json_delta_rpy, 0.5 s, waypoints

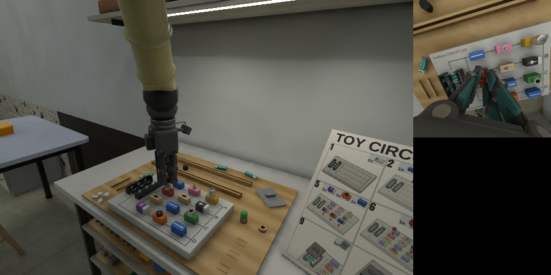R 711 -425 895, 0 -1 -100, -85 -52 0, 14. Camera 197 -602 1213, 93 12 -35, 13 -99 1

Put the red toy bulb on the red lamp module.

{"arm": {"position": {"x": 0.0, "y": 0.1, "z": -6.0}, "rotation": {"roll": 0.3, "pitch": -0.4, "yaw": -31.1}, "grip": 0.11}}
